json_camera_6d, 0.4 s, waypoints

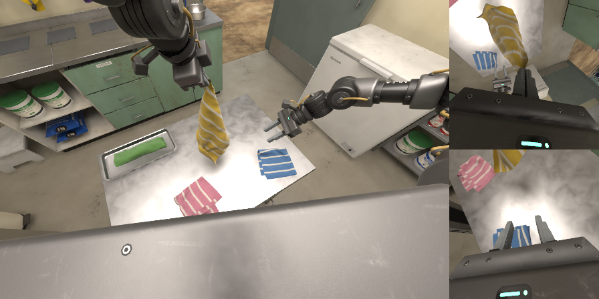R 188 -64 674, -67 44 60, -13 -86 50, 45. L -53 -179 409, 22 4 98, -11 -99 7, 2. Base. Head -7 60. Camera 1535, 1 -50 -87
{"right": {"position": [0.188, -0.064, 0.674], "rotation": [-0.732, -0.255, -0.632, -0.127, -0.859, 0.495], "gripper": 0.045}, "left": {"position": [-0.053, -0.179, 0.409], "rotation": [-0.970, 0.120, 0.211, -0.108, -0.992, 0.068], "gripper": 0.002}, "base": [0.000, 0.000, 0.000], "head": [-0.122, 1.050]}

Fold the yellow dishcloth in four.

{"right": {"position": [0.183, -0.064, 0.674], "rotation": [-0.692, -0.281, -0.665, -0.128, -0.859, 0.496], "gripper": 0.045}, "left": {"position": [-0.056, -0.179, 0.408], "rotation": [-0.975, -0.043, 0.217, 0.051, -0.998, 0.030], "gripper": 0.001}, "base": [0.000, 0.000, 0.000], "head": [-0.121, 1.050]}
